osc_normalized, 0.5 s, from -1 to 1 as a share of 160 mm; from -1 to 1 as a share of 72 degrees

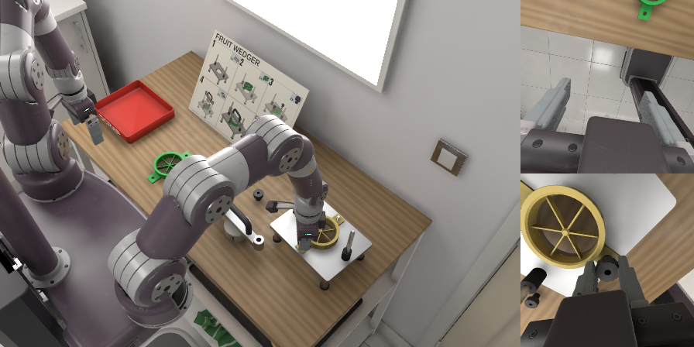R 474 -205 1016, 0 0 -100, -70 -72 0, 30. L 239 399 1155, 0 1 -100, 0 -100 -1, 94. Base. Camera -82 -601 2129, 44 45 -78, 71 -70 0

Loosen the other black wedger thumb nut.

[-0.001, 0.000, 0.002, 0.001, 0.000, 0.794, 1.00, 0.000, 0.002, -0.001, 0.000, 0.000, 0.000, -1.00, 0.000, 0.000, 0.000]
